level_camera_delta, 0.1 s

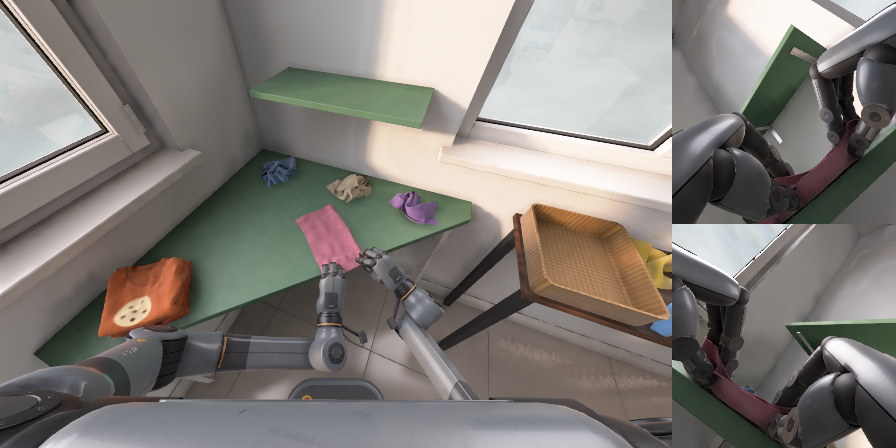R 77 602 353, -59 49 64, -32 -87 36, 0, tips 17 35 124, 24 49 125, 6 50 125, -13 47 121. L -1 603 321, -4 48 88, -7 87 -48, 0, tips 17 -39 125, 24 -53 126, 6 -51 127, -13 -48 121. Base. Head 0 50. Camera 1406, 0 77 64, 100 0 0

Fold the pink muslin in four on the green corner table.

R502479497496500498500t504532486i499482492m500490495r500500500 L500478496497500499500t502482494i499512496m500508496r500500500 B500500500
